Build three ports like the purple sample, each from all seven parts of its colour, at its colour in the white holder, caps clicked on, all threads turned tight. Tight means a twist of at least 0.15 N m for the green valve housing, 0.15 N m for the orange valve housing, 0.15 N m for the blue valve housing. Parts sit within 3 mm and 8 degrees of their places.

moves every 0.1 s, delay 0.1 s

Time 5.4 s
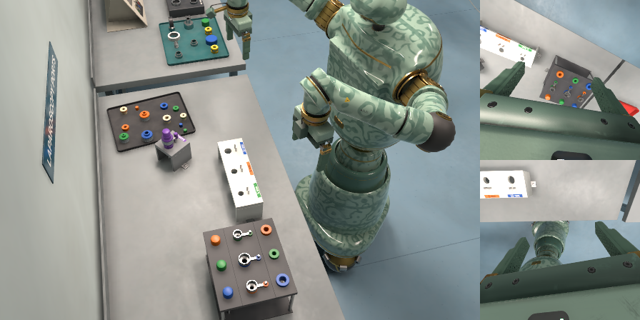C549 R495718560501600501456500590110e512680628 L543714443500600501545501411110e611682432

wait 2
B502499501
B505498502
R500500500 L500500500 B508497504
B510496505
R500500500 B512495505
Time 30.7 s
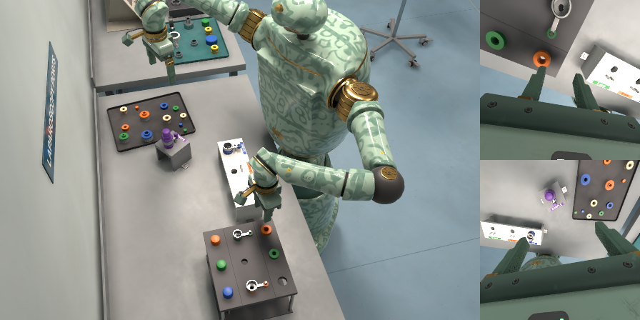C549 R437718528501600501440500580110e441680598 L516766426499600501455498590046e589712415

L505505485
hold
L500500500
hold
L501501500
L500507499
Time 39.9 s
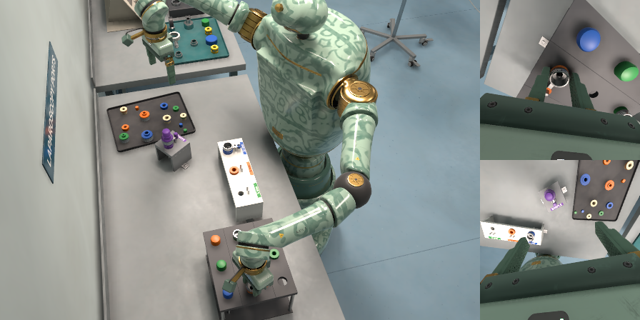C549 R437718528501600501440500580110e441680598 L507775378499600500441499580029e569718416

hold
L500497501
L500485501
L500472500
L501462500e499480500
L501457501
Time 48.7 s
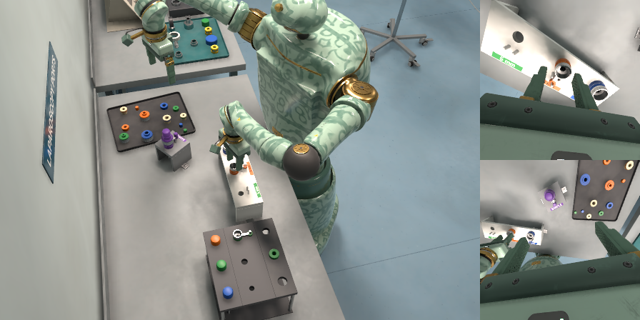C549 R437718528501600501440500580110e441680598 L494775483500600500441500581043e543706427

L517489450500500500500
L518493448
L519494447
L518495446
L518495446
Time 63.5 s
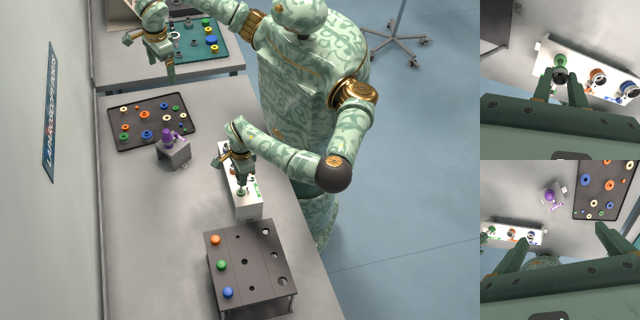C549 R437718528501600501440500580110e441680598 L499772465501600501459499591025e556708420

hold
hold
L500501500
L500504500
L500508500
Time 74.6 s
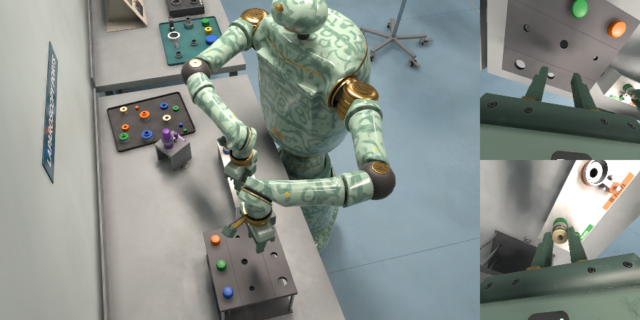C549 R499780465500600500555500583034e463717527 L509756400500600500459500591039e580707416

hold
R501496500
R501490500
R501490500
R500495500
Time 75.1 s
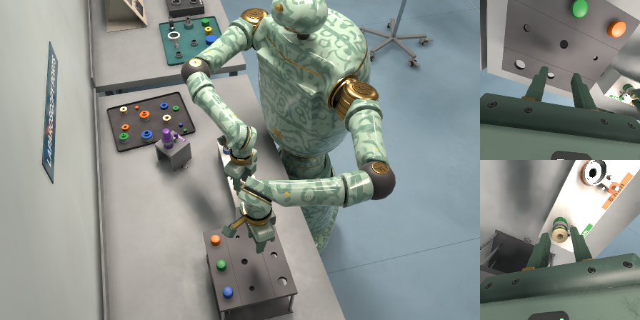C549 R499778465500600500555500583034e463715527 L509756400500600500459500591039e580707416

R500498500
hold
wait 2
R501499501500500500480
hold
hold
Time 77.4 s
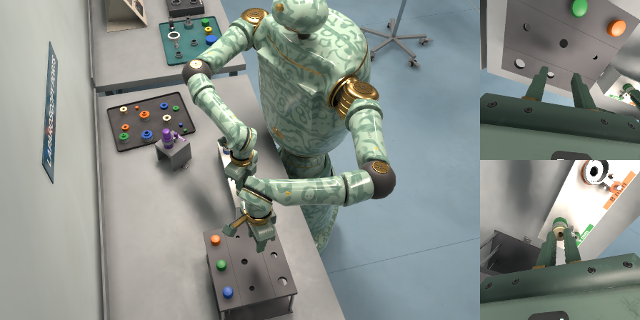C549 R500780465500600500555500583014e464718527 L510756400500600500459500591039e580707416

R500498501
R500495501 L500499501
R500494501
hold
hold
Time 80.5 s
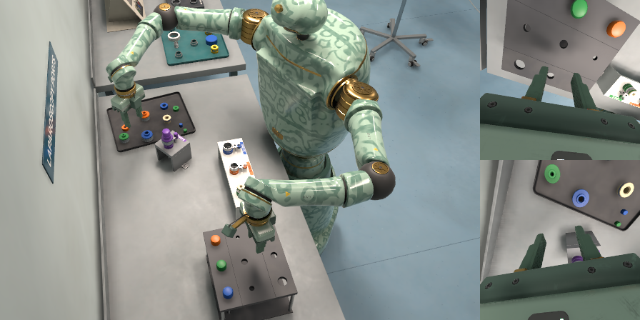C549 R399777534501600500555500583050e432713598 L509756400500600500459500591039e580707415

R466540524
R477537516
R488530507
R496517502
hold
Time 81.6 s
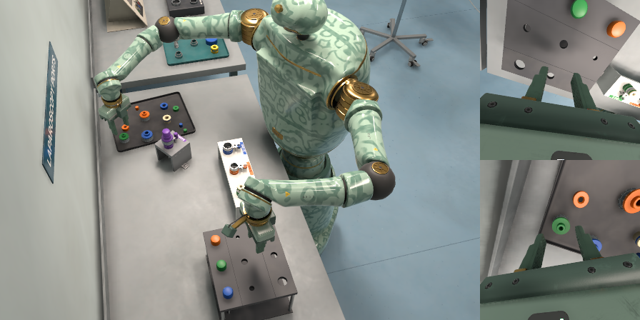C549 R386798543500600500555500583050e432723595 L509756400500600500459500591039e580707415

R502524499
R501525499
R501518500
R501508501
hold
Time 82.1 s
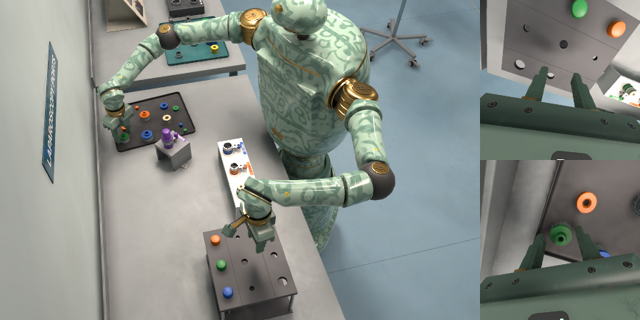C549 R387808543501600500555499583050e433728593 L509756400500600500459500591039e580707415

hold
hold
R500499500500500500473
hold
hold
hold
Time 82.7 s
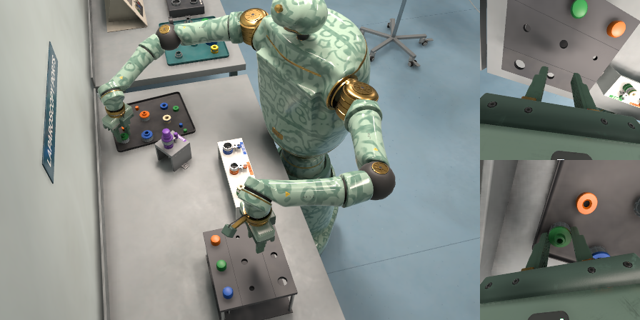C549 R387808543500600500555500583035e433728593 L509756400500600500459500591039e580707415

R501492500500499500500
R502478499500498500500
R507463496500495500500
R515452491500492500500
R522449486500490499500
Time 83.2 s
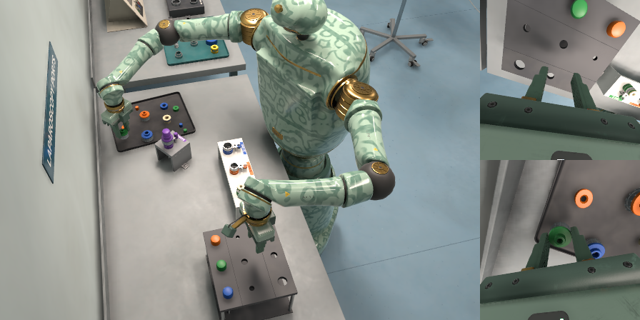C549 R390794541500600500549500587035e432720597 L509756400500600500459500591039e580707415

R529452481500489499500
R534457477500488500500
R538461474501488499500
R541464472501488499500
R543466471500487499500
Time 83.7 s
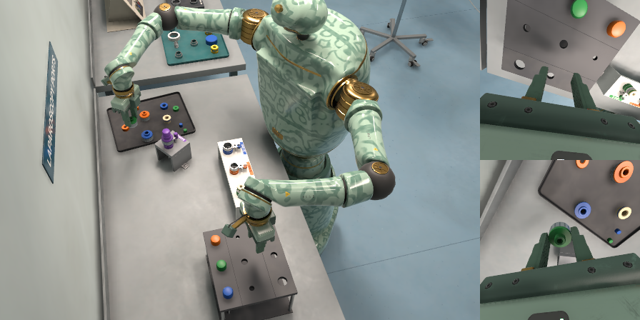C549 R406772529500600500531500595035e433708596 L509756400500600500459500591039e580707415

R544469470500486499500
R544471470500486500500
R544473469500487500500
R545474468500487499500
R546475468500486499500
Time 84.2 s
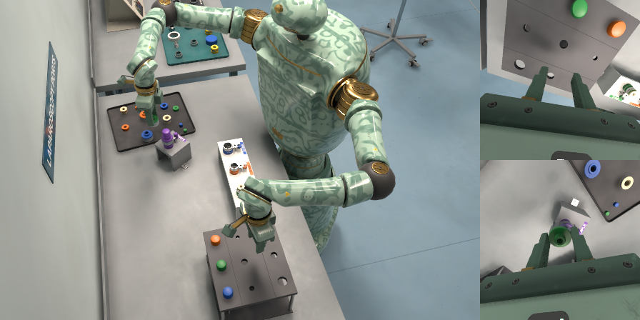C549 R430756513500600500505500600035e434699583 L509756400500600500459500591039e580707415

R546477469500486500500
R546478468500486500500
R546479467500486500500
R546482467500487500500
R547486467500487499500
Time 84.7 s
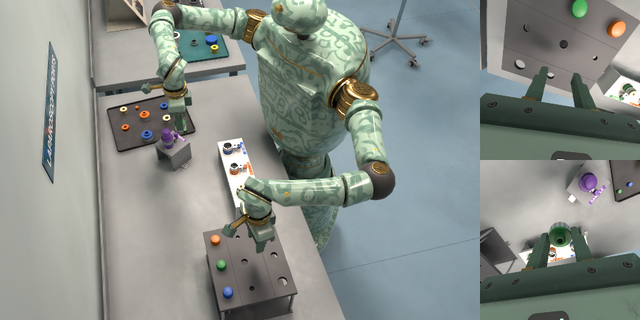C549 R456744495500600501479499598035e441690563 L509756400500600500459500591039e580707415

R548490467499486499500e520496459
R549494466499487500500e523499459
R548503466499488500500
R546512467500488500500
R541524470499488500500
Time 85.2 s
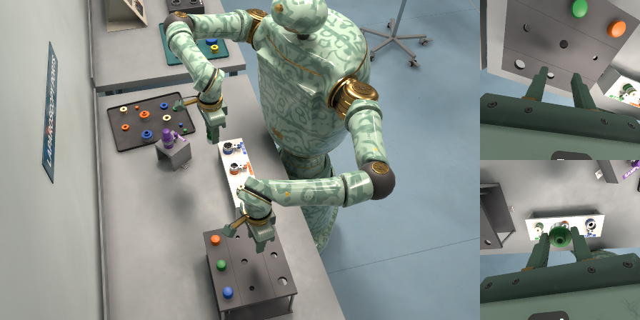C549 R483741476500600501455499589035e456690540 L509756400500600500459500591039e580707416

R535537475499488500500
R526547481499489500500
R517554487499490500500
R509551492499491499500
R503540496499494499500e500528495
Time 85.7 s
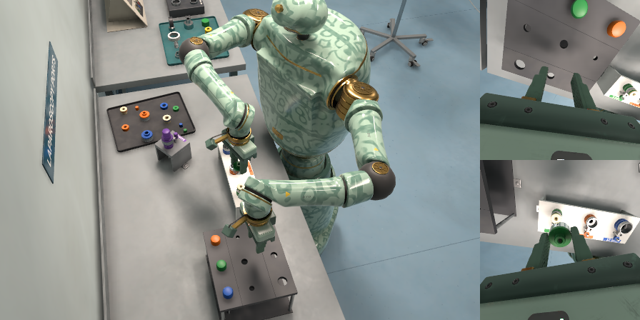C549 R499767465500600501436500577035e464704528 L509756400500600500459500591039e580707416

R501527500500497500500e500520497
R500512501
hold
hold
hold
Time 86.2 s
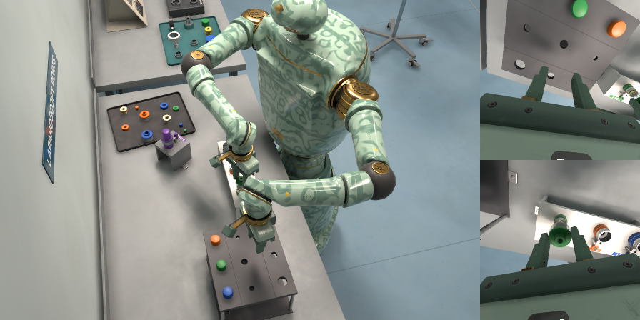C549 R499774465500600501434499575035e464709527 L509756400500600500459500591039e580707416

hold
hold
R500499501
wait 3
R500503500
R500508500
R500509500
R500507500
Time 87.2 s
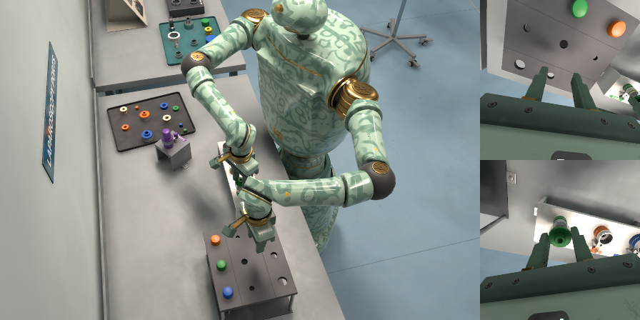C549 R499777465500600501434499575035e464711527 L509756400500600500459500591039e580707416

R500507500
R501507501
R501505501
hold
R500501500
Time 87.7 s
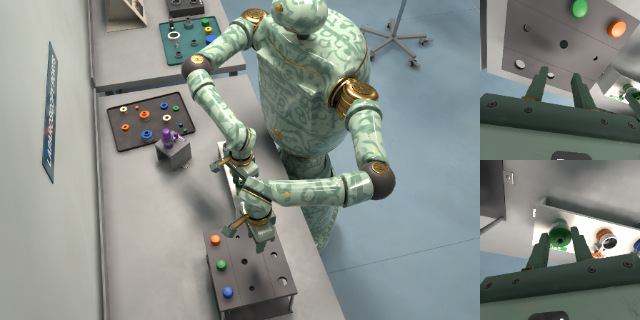C549 R499780465500600501434499575035e464713527 L509756400500600500459500591039e580707416

R500501500
hold
hold
R500501501500514500500
R500502501500530500500
R500502501500543500500
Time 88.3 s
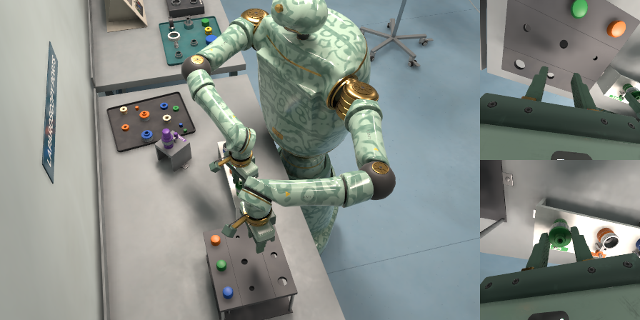C549 R499780465501600501446500584035e464714527 L509756400500600500459500591039e580707416

R500502501500552500500e498513502
R500502501500555500500
R500502500500555499500
R501502500500556499500
R501502500500557500500
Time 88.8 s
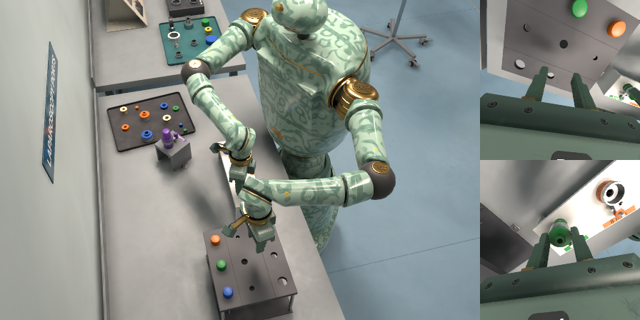C549 R499781465501600500550500587035e463719528 L509756400500600500459500591039e580707416

R501502500499556500500e499515502
R501502500499556499500
R500502500500556499500
R500502500500556499500
R500502500499556499500e502517501
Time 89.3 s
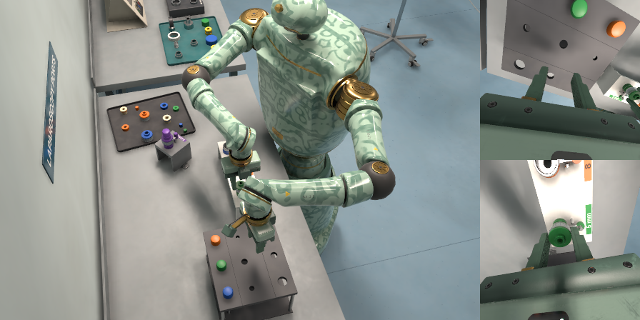C549 R499781465500600499600500509035e463726528 L509756400500600500459500591039e580707416

R500502500499557499500
R500502500500557499500e502507500
R501502500500556499500e501500499
R501502500500556500500e501500499
R501502500500557500500e501502500
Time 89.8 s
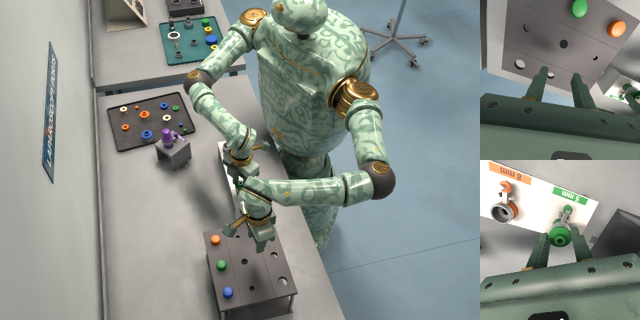C549 R499781465499600499555500417035e464729528 L509756400500600500459500591039e580707416

R500502500499556499500e500502500
R500502500499556499500e500501500
R500502499499556499500e501501499
R500502499500556500500
R500502499500556500500e501502500
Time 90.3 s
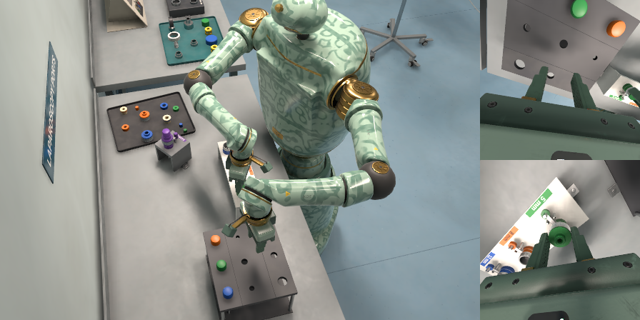C549 R499781465499600500454500411035e465729528 L509756400500600500459500591039e580707416

R500502500499555500500
R500502500499546500500
R500502500499536500500
R500502500499521500500
hold
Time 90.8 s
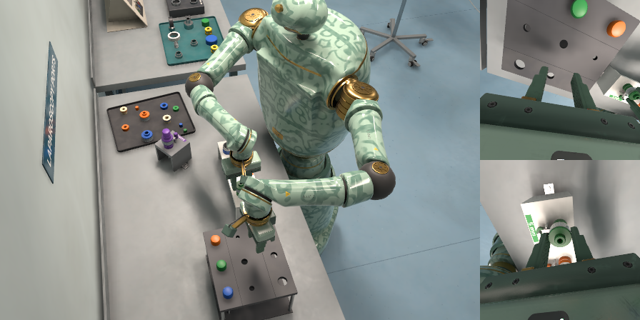C549 R499781465499600501403499475035e465732528 L509756400500600500459500591039e580707416

hold
R500500500501501499500
R500499500501500498500
hold
hold
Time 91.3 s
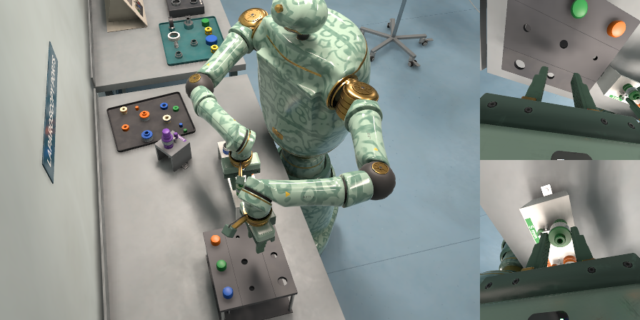C549 R499781465501600502403502477035e465732528 L509756400500600500459500591039e580707415

R501499501
hold
hold
R500499500500501500512
hold
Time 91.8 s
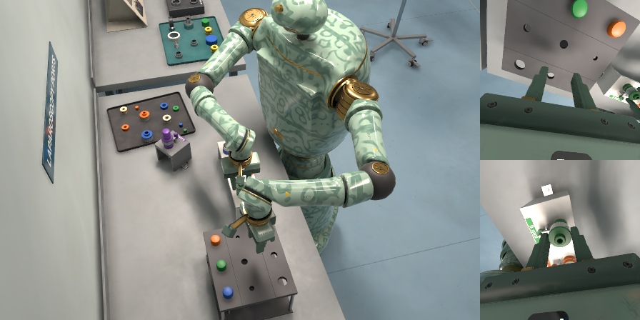C549 R499781465501600501402502478046e465732528 L509756400500600500459500591039e580707415

hold
R500499501500491500500
R500499501500477500500
R500499501500463500500
R500499501501452500500
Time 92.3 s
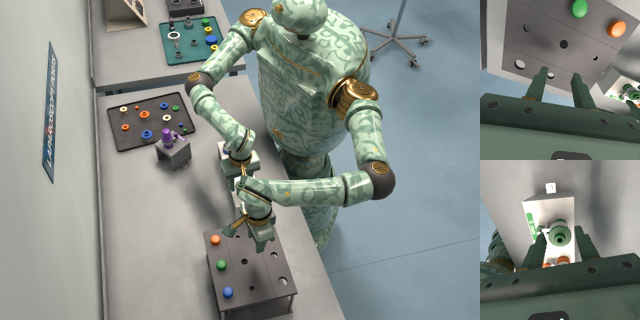C549 R499781465501600502415502448047e465729528 L509756400500600500459500591039e580707415

R500499500500447501500
R500499500500446501500
R500500501500445500500
R500500501500445500500
R500499501500445500500
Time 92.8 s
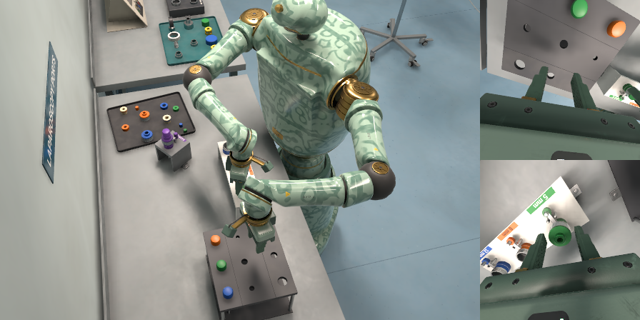C549 R499781465499600502502502400047e464721527 L509756400500600500459500591039e580707416

R500499500500445501500
R500499500500446501500
R501499500500445500500
R500500500500445500500e499494501
R500500500500445500500
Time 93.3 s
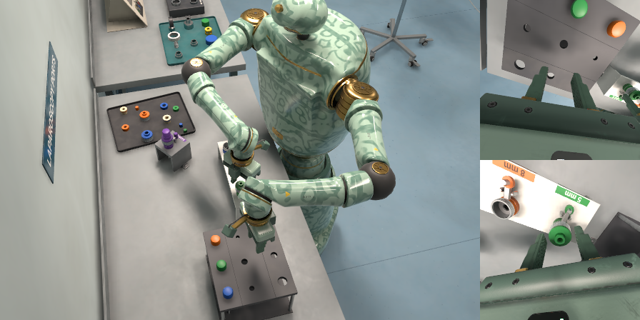C549 R499781465498600499593502463047e464715527 L509756400500600500459500591039e580707416

R501500501500445500500
R501499501500446501500
R500499500500446501500
R501499500500445500500
R501500501500445500500
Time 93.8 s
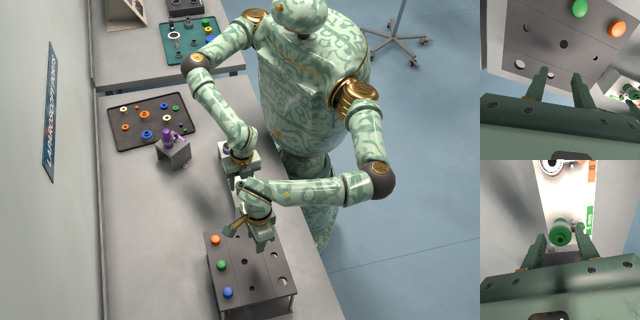C549 R499781465499600498584502554047e464710527 L509756400500600500459500591039e580707416

R500499501500445500500
R500499500500451500500
R500499500500461500500
R501500500500475500500
R501500501500490500500
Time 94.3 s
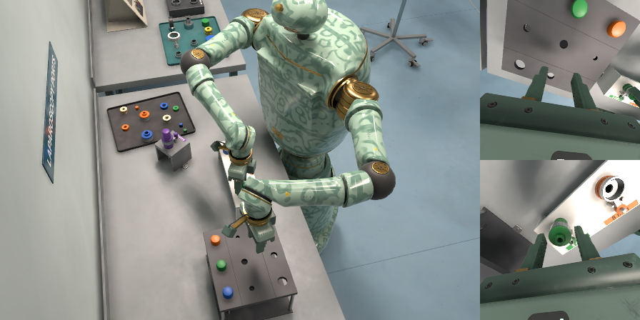C549 R499780465501600498519502598047e464708527 L509756400500600500459500591039e580707416

hold
hold
R500499500500500500500
hold
R500500500
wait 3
R501499500500500500476
hold
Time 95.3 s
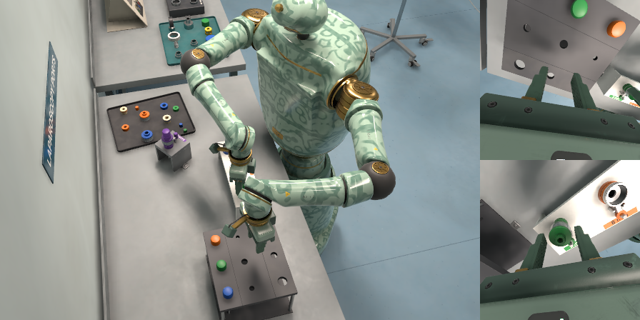C549 R499781465502600498517502599047e464708527 L509756400500600500459500591039e580707416

hold
R501500501
R500500501500508501500e499505500
R500502500500522500500
R501502500499536499500
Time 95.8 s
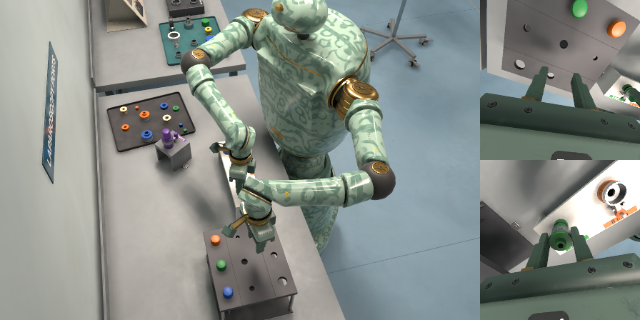C549 R499781465501600498527502596035e464710527 L509756400500600500459500591039e580707416

R501500501500549500500
R500499501500556500500
R500500500500557500500
R500500500500557500500
R501499500499557500500
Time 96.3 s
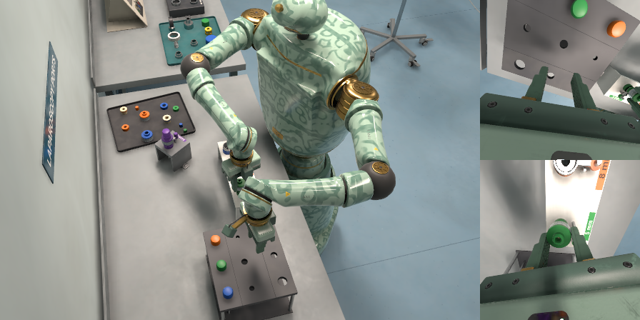C549 R499781465498600498595502532035e464713527 L509756400500600500459500591039e580707416

R501499500499558500500
R500499501499558500500e500512499
R500499501499557499500
R500500500499556499500
R501500500500557499500
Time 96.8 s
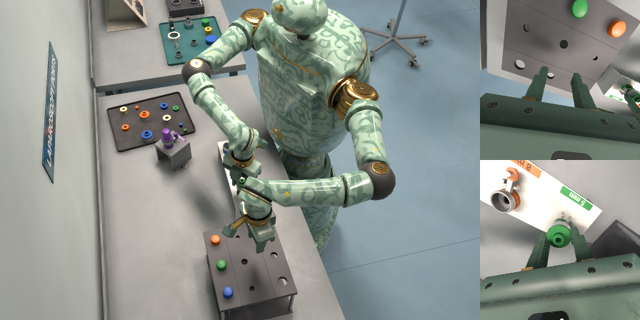C549 R499781465497600500571502429035e464718527 L509756400500600500459500591039e580707415

R501499500500558500500
R501499500500557500500
R500499500499557500500
R500500500499557499500
R500500500499557499500e501517502
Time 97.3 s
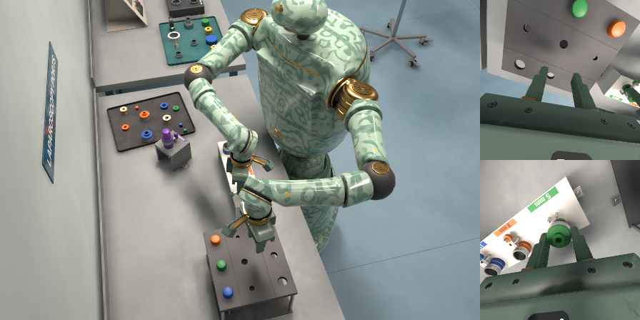C549 R499781465499600503469502405035e464724527 L509756400500600500459500591039e580707415

R500500499499552500500
R501500499500543500500
R500500500500528500500
R500499500499512500500
hold
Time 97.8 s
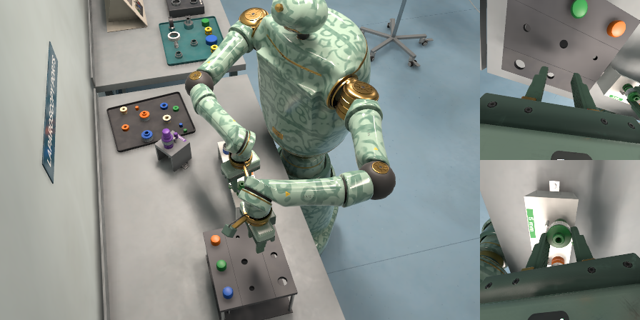C549 R499782465501600503411502454035e465729527 L509756400500600500459500591039e580707416

hold
R501498500
R501497500
R500496500
R500496500
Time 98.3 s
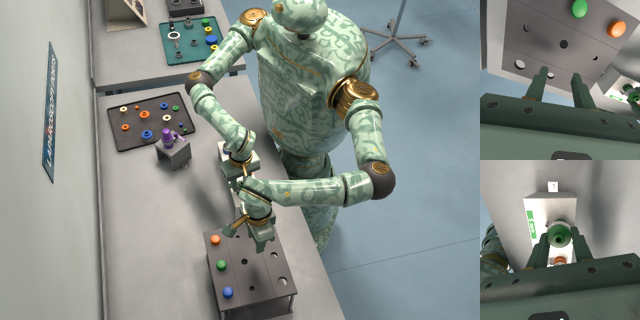C549 R499780465501600502411502454035e465729527 L509756400500600500459500591039e580707416

R500497501498500499500
R500499502497500498500
R500499502497500498500
R500499502497500498500
R500499502496500497500
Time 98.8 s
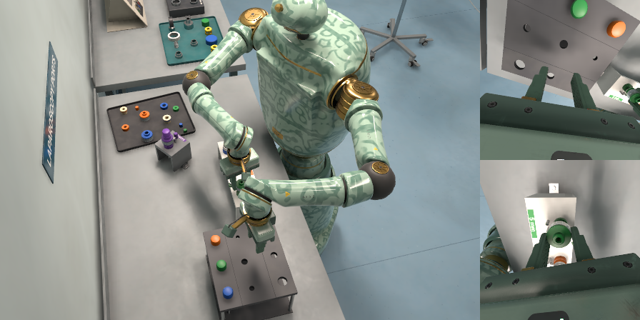C549 R499780465505600497411503454035e462731530 L509756400500600501459500591039e580707416

R500500503497500498500
R500500502498500499500
hold
hold
hold
R500499501
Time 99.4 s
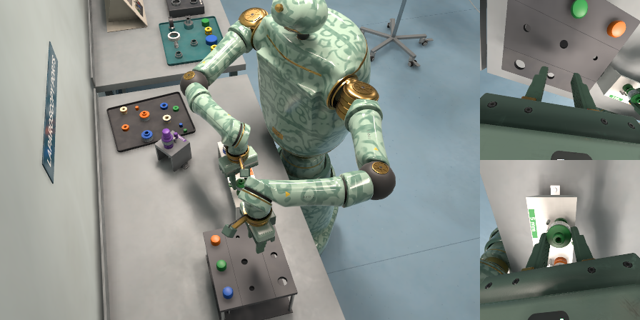C549 R499780466506600494411503454035e461733532 L509756400500600500459500591039e580707416

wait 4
R500499500
hold
R500499500500498500500
R500499500500486500500
R499499500500472500500
R499499500500460500500
R499500499500451500500
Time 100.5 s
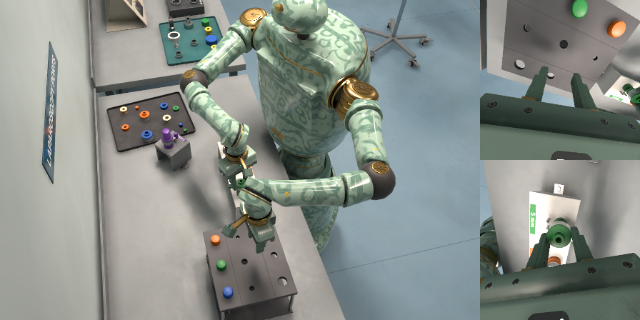C549 R498780466508600497429503430035e460729531 L509756400500600500459500591039e580707416

R500499499500447500500
R500499499500446501500
R500499498499446501500e507488492
R501499498500447500500
R501499499500447500500
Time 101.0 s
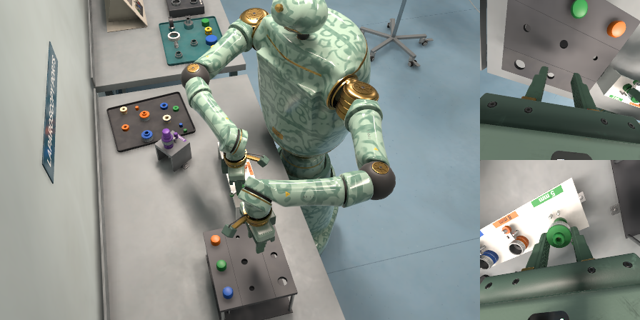C549 R498780465507600505523503403035e464721527 L509756400500600500459500591039e580707416

R501499499500446500500
R501499499500446501500
R502499499500446500500
R502499500500447500500
R502499500500447500500
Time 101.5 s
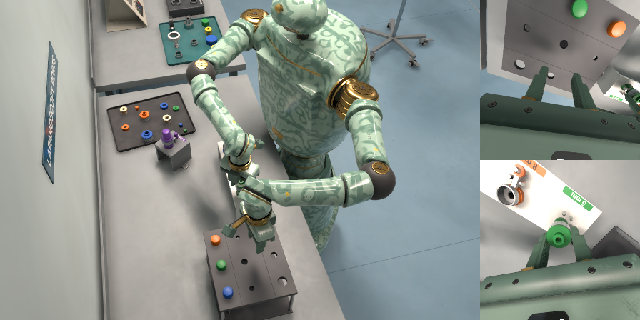C549 R499780464499600509595503470035e469713523 L509756400500600500459500591039e580707416

R502499500500446500500
R503499501500446500500
R503499502500446500500e498494502
R502499502500449500500
R501499501500456500500
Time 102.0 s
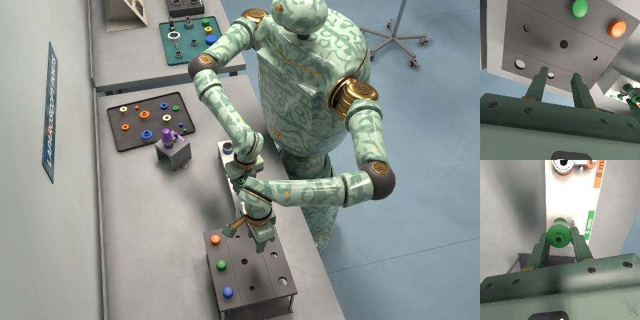C549 R500780464492600504575503566035e469709523 L509756400500600500459500591039e580707416

R501499501500466500500
R501500502500481500500
hold
R500499500
hold
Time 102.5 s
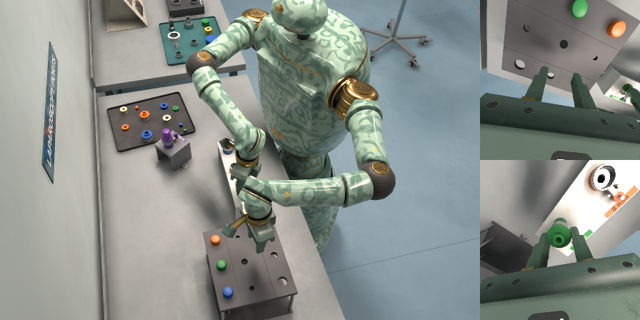C549 R500780464491600500541503591035e468707524 L509756400500600500459500591039e580707416

R501499501500500500500
hold
R500499501501500500500
R499499501502500500500
hold
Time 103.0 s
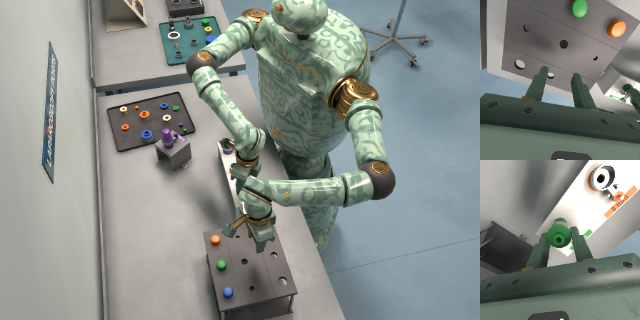C549 R500780465491600502541502591035e469707524 L509756400500600500459500591039e580707416

hold
hold
R501501500
R501503500
R500504500
R500504500
